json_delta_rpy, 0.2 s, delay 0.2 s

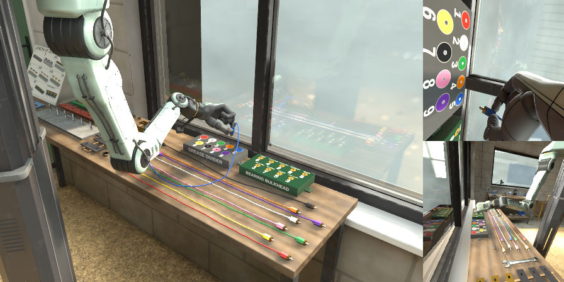R 559 423 133, 74 -45 -51, 53 84 3, 1, tips 22 41 129, 24 67 131, 8 54 76, -14 52 68. Base. Camera 182 -883 742, 19 88 -44, 98 -21 0

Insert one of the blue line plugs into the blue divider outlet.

{"arm": {"position": {"x": 11.0, "y": 2.4, "z": -13.9}, "rotation": {"roll": -2.5, "pitch": -4.0, "yaw": 4.3}, "grip": 0.00, "thumb": {"thumb_x": 0.0, "thumb_y": 1.0, "thumb_z": 0.0}}}
